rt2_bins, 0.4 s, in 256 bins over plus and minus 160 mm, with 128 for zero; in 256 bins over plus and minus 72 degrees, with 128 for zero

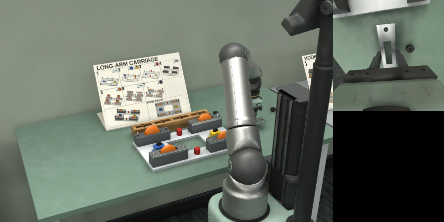R -294 -480 44, 0 0 -100, -3 -100 0, 41. Base. Camera 704 950 959, -35 -82 -45, -92 40 -3

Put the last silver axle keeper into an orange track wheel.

0 191 117 164 128 128 129 183 128 128 128
